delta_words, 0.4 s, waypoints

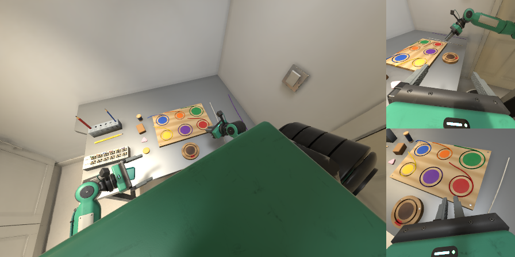R 96 670 435, -55 71 45, 64 0 77, 15. L -225 601 176, 78 32 53, 52 12 -84, 110. Base. Camera 1544, 0 84 55, 100 0 0

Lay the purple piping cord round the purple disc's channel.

R right 146 down 4 near 49 cw 19 L right 0 tipaway 0
